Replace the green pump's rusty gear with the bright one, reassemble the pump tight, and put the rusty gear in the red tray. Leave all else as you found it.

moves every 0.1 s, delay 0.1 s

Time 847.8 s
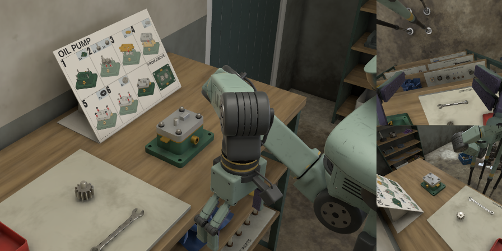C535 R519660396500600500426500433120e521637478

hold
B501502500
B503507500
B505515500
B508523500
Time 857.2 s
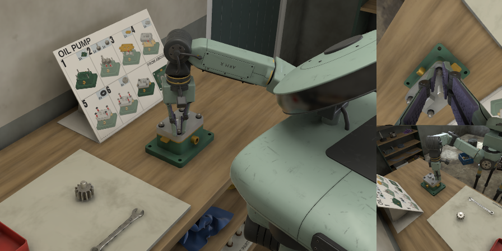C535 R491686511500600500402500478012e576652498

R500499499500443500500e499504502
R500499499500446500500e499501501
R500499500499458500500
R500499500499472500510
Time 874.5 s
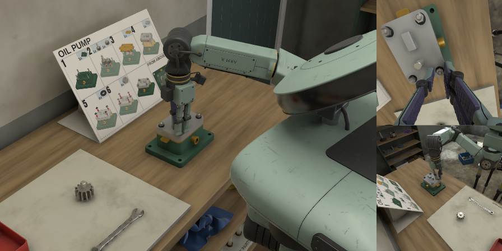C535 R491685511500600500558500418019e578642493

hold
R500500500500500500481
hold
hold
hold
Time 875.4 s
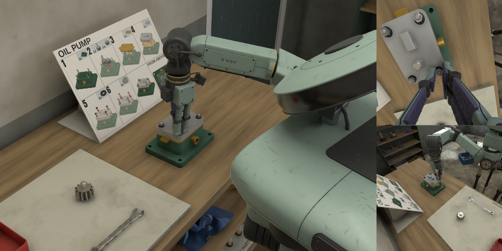C535 R491685511500600500558500418012e578642493

R499499500500487500500
R499499500500465500500
R499499500500450500500
R499499500500443500500
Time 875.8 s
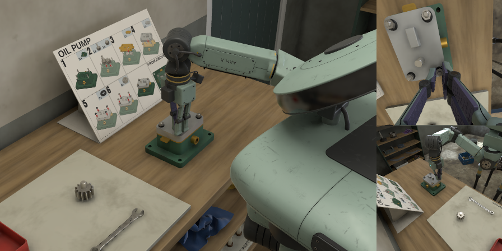C535 R491685511500600500574500433011e577645495

R499499500500443501500e497514507
R500499500500442501500e498510505
R500499500500443500500e500502501
R500499500500443500500e500500500
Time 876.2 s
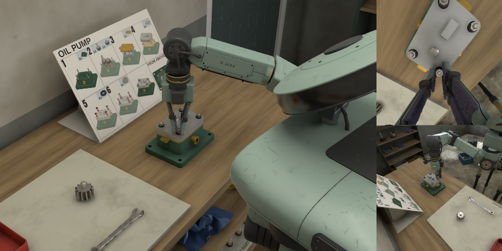C535 R491685511500600500599500510011e576652498

R500499500500443500500e501499499
R500499500500443500500e499502501
R500499500500444500500e500500500
R500499500500442500500e501498499
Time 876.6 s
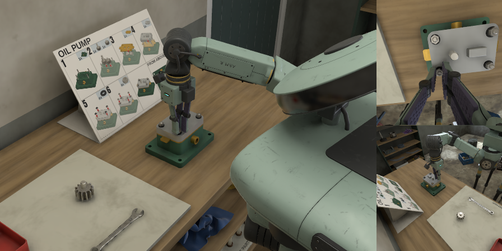C535 R491685511500600500560500580011e576652498

R500499500500444500500e501499499
R500499500500442500500e501496498
R500499500499443500500e500502501
R500499500500443500500e500500500
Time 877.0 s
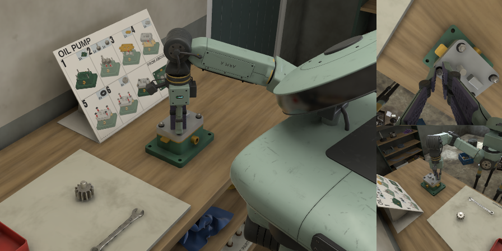C535 R491685511500600500480500598011e576651498

R499499500500444500500e500500500
R499499500500443500500e500497499
R499499501500443500500e499502501
R499499501500442500500e500500500
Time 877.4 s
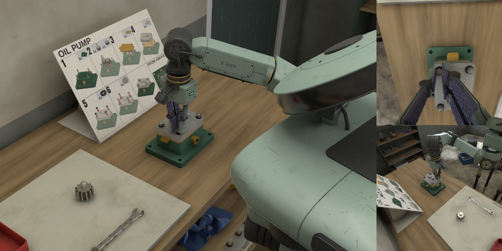C535 R492685511500600500414500551011e576651498

R499499501500444500500e500499500
R499499500500444500500e500499500
R499499500500444500500e499502501
R499499500500444500500e499502501
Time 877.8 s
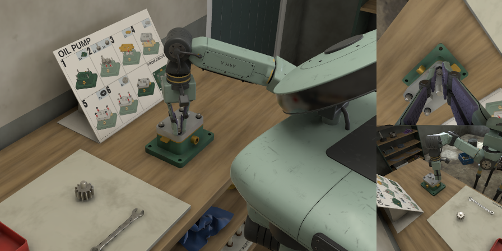C535 R492685511500600500405500469011e576652498

R499499500500448500500e498506503
R499499500500455500500
R499499500500468500510
R499499500500485500508
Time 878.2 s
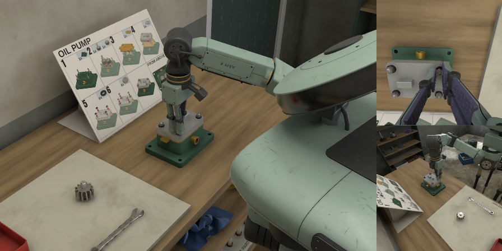C535 R491685511500600500451500413011e575655499

hold
hold
R500500500500513500500
R501500500500535500500
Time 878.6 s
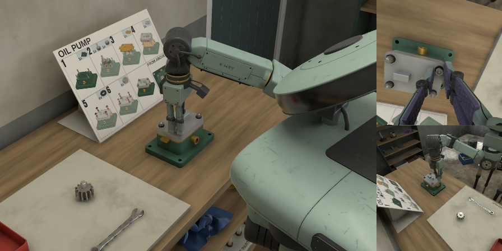C535 R491685511500600500463500407019e575656500

R501500500500551500500e507479489
R501500500500556500500
R500500500500557501500
R500500500500557501500
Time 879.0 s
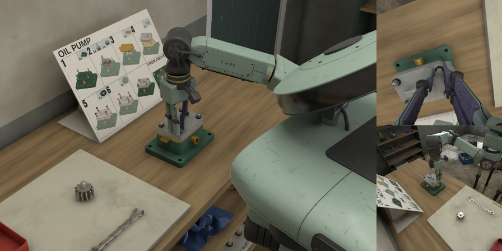C535 R491685511501600500415501448019e577649496

R500500500500557500500e502489494
R500499500500557500500e501496498
R500500500500556500500e501498499
R500500499500557500500e501501500
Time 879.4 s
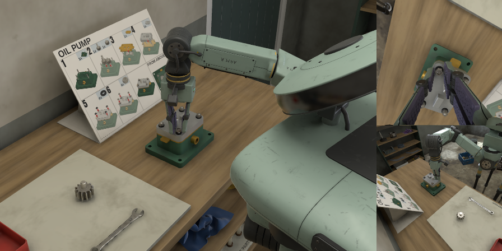C535 R491685511500600500404500528019e578643494

R500500499500557500500e501499499
R499500500500556500500e500500500
R500500500500557500500e500500500
R499500500500557500500e500500500
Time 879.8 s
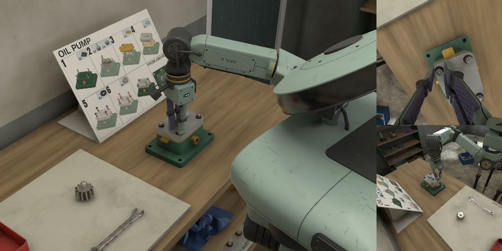C535 R491685511500600500456500590019e578643493

R500500500500557500500e500501501
R500500500500558500500e500499499
R500500500500557500500e500500500
R500500501501556500500e500500500
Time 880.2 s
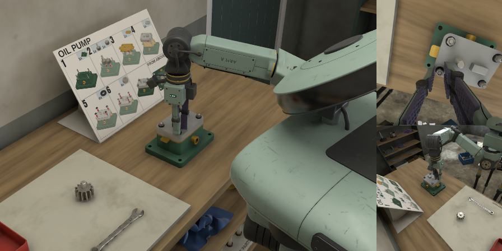C535 R491685511500600500538500592019e578643493

R499500501501556500500e500499500
R500500500500557500500e500502501
R500500500500557500500e500503502
R500500500500557500500e500502501
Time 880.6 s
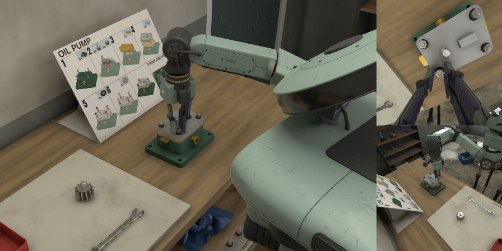C535 R491685511500600500594500534019e578643493

R500500500500557500500e499502501
R500500500500557500500e500499499
R500500501500553500500e500502501
R500500500500543500500
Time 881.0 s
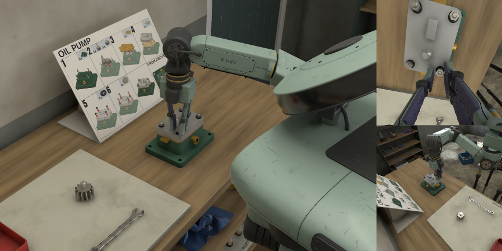C535 R491685511500600500588500453019e577643494

R500500500500529500500e501496498
R500500500500513500500
R500500500
hold
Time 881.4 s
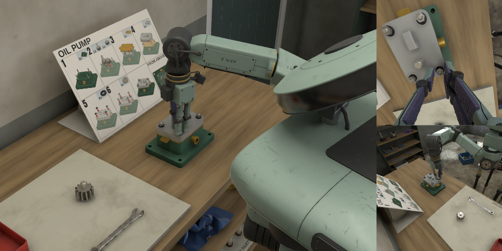C535 R491685511500600500559500419019e578642493

hold
R500500500500500500481
hold
hold
hold
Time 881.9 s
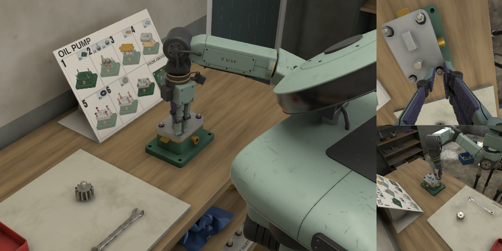C535 R491685511500600500559500419014e578642493

hold
hold
hold
hold
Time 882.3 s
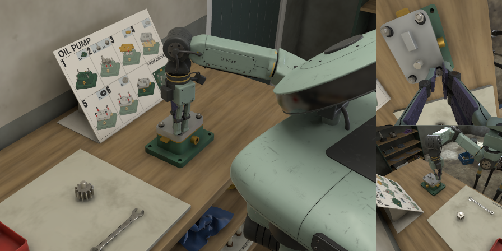C535 R491685511500600500559500419011e578642493

R499499500500487500500
R499499500500465500500
R499499500500450500500
R499499500500444500500
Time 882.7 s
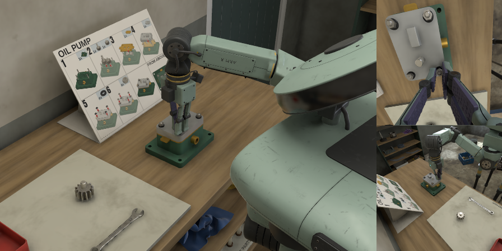C535 R491685511500600500576500435011e577645495

R499499500500443501500e497518509
R500499500500444501500e499509504
R500499500500443500500e500499499
R500499500500443500500e499502501
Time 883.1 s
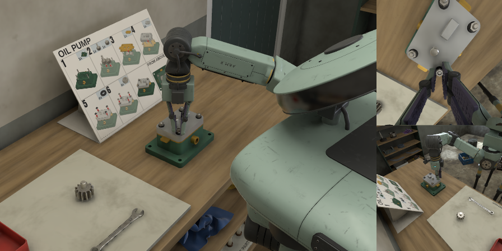C535 R491685511500600500599500510011e576652498

R500499500500444500500e500500500
R500499500500443500500e500500500
R500499500500443500500e501496498
R500499500500443500500e499502501
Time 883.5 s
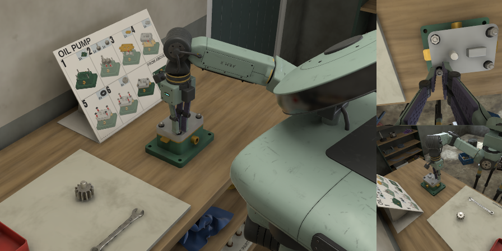C535 R491685511500600500559500580011e576652498

R500499500500445500500e500500500
R500499500500444500500e500498499
R500499500500444500500e500497499
R500499501500443500500e501496498
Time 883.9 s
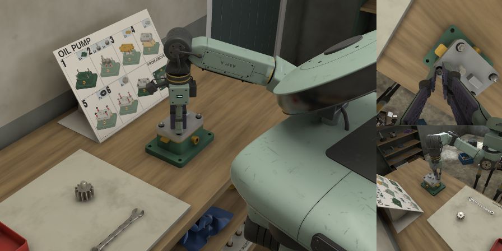C535 R491685511500600500481500598011e576652498

R500499501500443500500e500502501
R499499501500444500500e499499500
R499499501500443500500e499501501
R499499501500443500500e500497499
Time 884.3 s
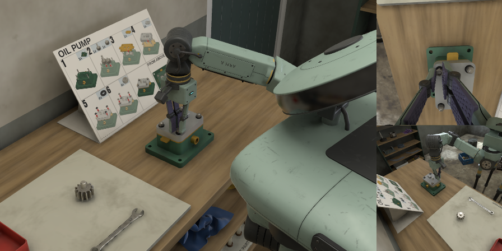C535 R492685511500600500415500552011e576651498

R499499501500452500500
R499499501500464501500e500502501
R500500500500478500500e502495497
R499499500500491500500e502489494
